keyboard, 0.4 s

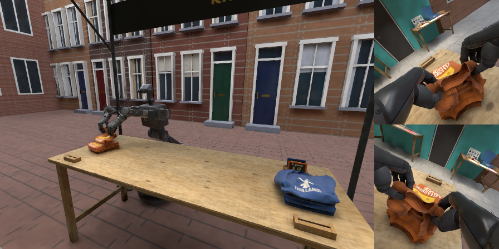R -744 407 1501, 21 96 -18, -52 -5 -85, 3, tips 17 41 123, 21 59 126, 4 59 126, -13 51 122, -27 53 109. L -653 406 1428, -22 96 16, 71 5 70, 6, tips 17 -40 122, 22 -62 126, 4 -61 125, -12 -57 122, -28 -58 110. Base. Camera 545, 0 22 98, 100 0 0

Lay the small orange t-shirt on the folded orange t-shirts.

R> d14 r3 w17 x3 L> d14 r2 w16 x6
